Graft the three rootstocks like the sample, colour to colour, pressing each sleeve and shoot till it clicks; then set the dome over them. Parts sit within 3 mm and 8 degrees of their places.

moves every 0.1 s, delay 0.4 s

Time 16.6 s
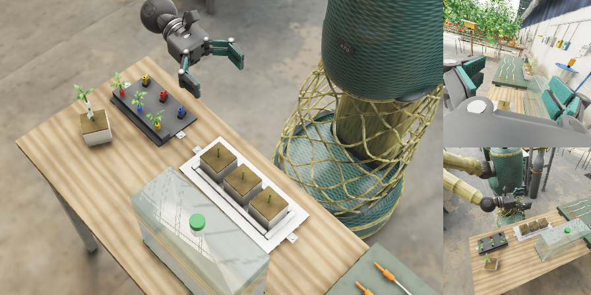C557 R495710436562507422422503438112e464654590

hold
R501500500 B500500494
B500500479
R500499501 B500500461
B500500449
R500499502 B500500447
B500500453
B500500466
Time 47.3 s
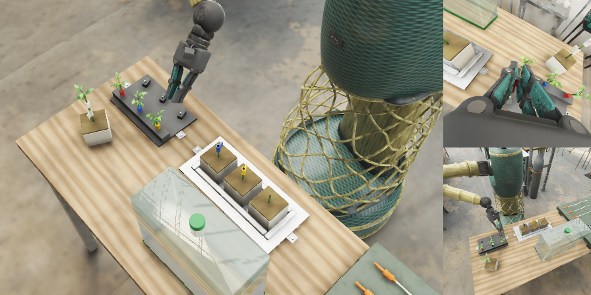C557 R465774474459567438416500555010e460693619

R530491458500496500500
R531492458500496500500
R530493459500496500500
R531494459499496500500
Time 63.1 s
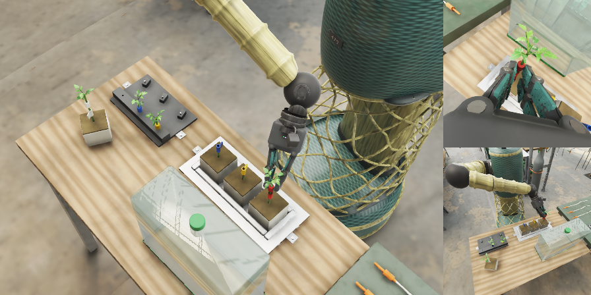C557 R528772406473573437408500539014e468679521

R499499500
hold
hold
R500499500500500500510
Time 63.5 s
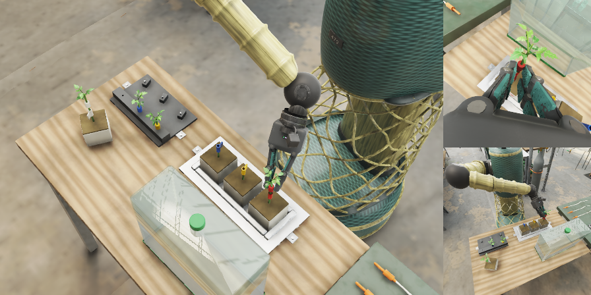C557 R528773406473573437408500539014e467679521

hold
hold
R500500500
hold
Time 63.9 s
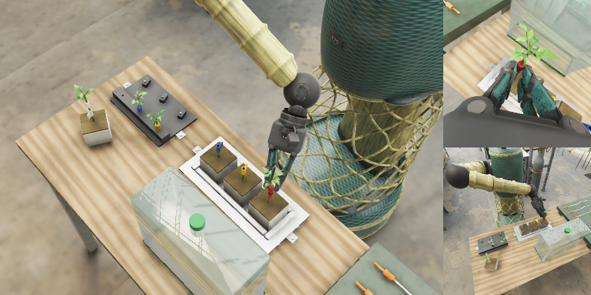C557 R528773406474573437408500539013e467679521

hold
R505493508
R510487518
R515487532500502500500
R516494541500504500500
R507499545500505500500
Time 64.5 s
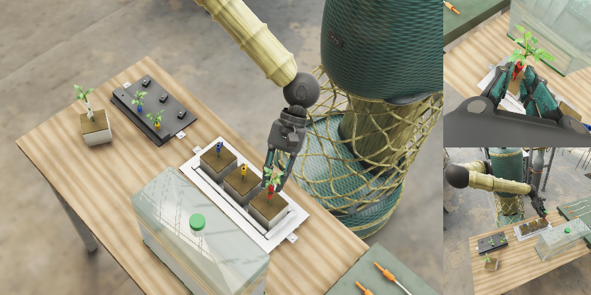C557 R527772406473573437408500539024e467679521

R493503545501506500500
R479506543501506500500
R469508540500506500500
R462509536500507500500
